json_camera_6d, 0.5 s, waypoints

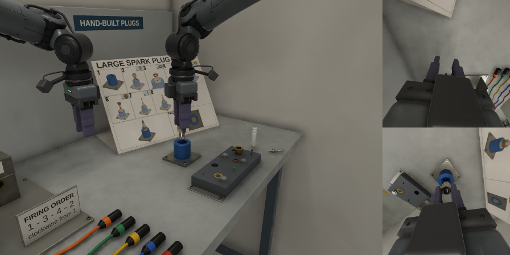R -27 -15 797, -2 93 36, -44 -33 84, 26. L -284 4 748, -1 93 36, 69 27 -68, 33. Base. Camera 387, 1 -93 -36
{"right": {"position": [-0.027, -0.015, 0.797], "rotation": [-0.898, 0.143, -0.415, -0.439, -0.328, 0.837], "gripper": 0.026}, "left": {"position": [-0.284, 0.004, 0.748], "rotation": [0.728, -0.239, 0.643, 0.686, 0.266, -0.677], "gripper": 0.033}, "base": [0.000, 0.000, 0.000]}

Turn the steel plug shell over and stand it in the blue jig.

{"right": {"position": [-0.028, -0.013, 0.797], "rotation": [-0.898, 0.143, -0.415, -0.439, -0.328, 0.837], "gripper": 0.018}, "left": {"position": [-0.285, 0.004, 0.748], "rotation": [0.727, -0.240, 0.644, 0.687, 0.265, -0.677], "gripper": 0.033}, "base": [0.000, 0.000, 0.000]}
